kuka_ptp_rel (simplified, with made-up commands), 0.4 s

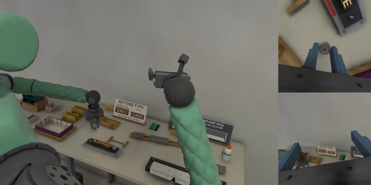R joints 45 25 -15 141 -126 72 22, 618 -66 592, 64 77 -7, 76 -64 -5, 110. L joints 44 74 -61 118 -109 81 112, 604 448 77, 1 0 -100, -93 36 -1, 26. Torso joints 766. Camera 24 -533 859, 63 65 -43, 73 -68 4

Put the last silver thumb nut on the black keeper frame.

R: PTP_REL {A1 0.10, A2 -0.05, A3 -0.07, A4 -0.09, A5 -0.02, A6 0.03, A7 0.01}
L: PTP_REL {A1 -0.23, A2 0.28, A3 -0.39, A4 6.29, A5 -0.81, A6 1.67, A7 30.28}
L: GRIP(0.0)
